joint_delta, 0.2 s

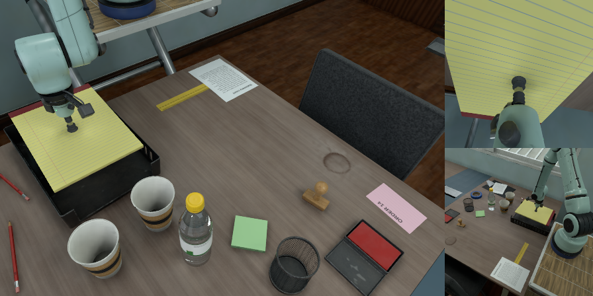R joints 46 45 5 130 -34 6 -39, 540 -391 113, 0 0 -100, 49 -87 0, 0. Camera 1178 -492 673, -48 46 -74, 65 76 5

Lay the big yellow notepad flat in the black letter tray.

R487529479491498476500500
